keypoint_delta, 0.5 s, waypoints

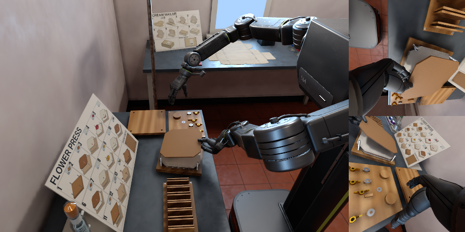R 21 629 956, 0 100 0, -74 0 -67, 81, tips 13 -11 103, 20 89 104, 6 89 105, -8 34 56, -18 33 50. L 101 634 654, -77 18 61, -20 -98 3, 0, tips 13 -34 104, 20 -46 105, 6 -46 105, -8 -34 48, -18 -35 43. Base. Camera 736, 0 61 79, 100 0 0

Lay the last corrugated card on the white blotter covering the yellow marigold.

R500500500500500500500500500t500500500m500500500r500500500l499500500 L500538499499495499498496499t503482492i498510496m499509495r500500500l501501501 B500500500
